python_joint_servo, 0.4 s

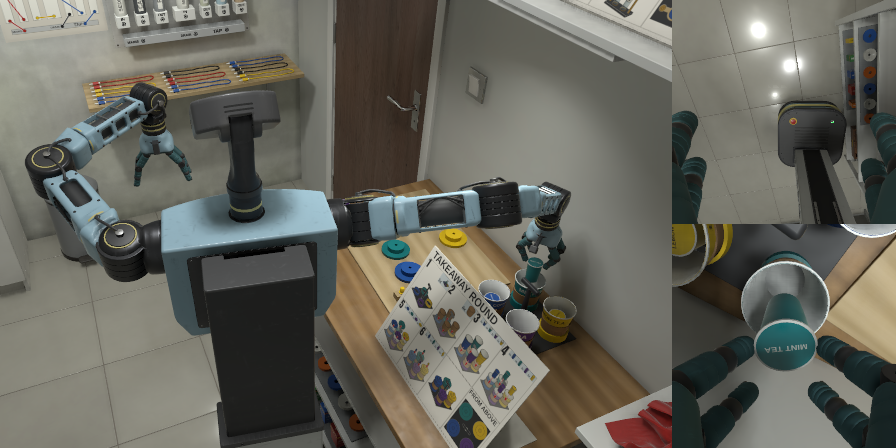R joints 53 114 -91 69 -59 52 83, 182 -770 165, 14 -15 -98, 72 69 0, 39, tips 19 -26 131, 19 29 131, -19 25 131, -19 -27 131. L joints 105 38 -93 84 -79 97 -43, 524 181 330, 0 0 -100, 0 -100 0, 112, tips 19 66 131, 19 -66 131, -19 -66 131, -19 66 131. Torso joints 761. Base. Camera -886 54 1207, 77 -19 -61, -23 -97 2
right.servo_j([0.928, 1.998, -1.594, 1.198, -1.037, 0.910, 1.443])
right.gripper.move(0.039)
right.move_thumb(0.019, -0.026, 0.131)
right.move_index(0.019, 0.029, 0.131)
right.move_middle(-0.019, 0.025, 0.131)
right.move_ring(-0.019, -0.027, 0.131)
left.servo_j([1.825, 0.665, -1.617, 1.475, -1.382, 1.699, -0.753])
left.gripper.move(0.112)
left.move_thumb(0.019, 0.066, 0.131)
left.move_index(0.019, -0.066, 0.131)
left.move_middle(-0.019, -0.066, 0.131)
left.move_ring(-0.019, 0.066, 0.131)
torso.move(0.761)
base.move(0.000, 0.000, 0.000)

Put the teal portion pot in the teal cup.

right.servo_j([0.948, 1.911, -1.731, 1.141, -0.960, 0.805, 1.398])
right.gripper.move(0.036)
right.move_thumb(0.019, -0.024, 0.130)
right.move_index(0.019, 0.027, 0.130)
right.move_middle(-0.019, 0.026, 0.131)
left.servo_j([1.825, 0.666, -1.617, 1.476, -1.382, 1.699, -0.753])
